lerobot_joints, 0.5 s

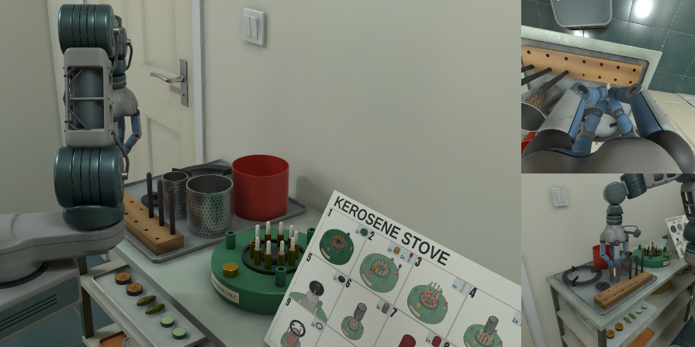R joints 35 -80 16 97 0 66 3, 469 181 168, 0 0 -100, 74 67 1, 3, tips 0 -11 156, 11 0 157, 0 11 157, -11 0 157. Torso joints 577. Camera -439 -1031 752, 70 59 -40, 65 -76 2
{"j1.pos": 34.5, "j2.pos": -79.9, "j3.pos": 16.3, "j4.pos": 97.0, "j5.pos": 0.2, "j6.pos": 66.3, "j7.pos": 2.9, "grip.pos": 2, "thumb_x.pos": 0.0, "thumb_y.pos": -10.8, "thumb_z.pos": 156.4, "index_x.pos": 10.7, "index_y.pos": 0.0, "index_z.pos": 157.1, "middle_x.pos": 0.0, "middle_y.pos": 11.1, "middle_z.pos": 156.9, "ring_x.pos": -10.8, "ring_y.pos": 0.0, "ring_z.pos": 157.3, "t1.pos": 577.0}

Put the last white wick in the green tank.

{"j1.pos": 48.7, "j2.pos": -78.4, "j3.pos": 10.5, "j4.pos": 103.1, "j5.pos": 0.1, "j6.pos": 66.6, "j7.pos": 0.4, "grip.pos": 0, "thumb_x.pos": 0.0, "thumb_y.pos": -2.6, "thumb_z.pos": 152.1, "index_x.pos": -4.5, "index_y.pos": 0.0, "index_z.pos": 148.9, "middle_x.pos": 0.0, "middle_y.pos": -3.0, "middle_z.pos": 149.0, "ring_x.pos": 4.5, "ring_y.pos": 0.0, "ring_z.pos": 148.9, "t1.pos": 577.7}
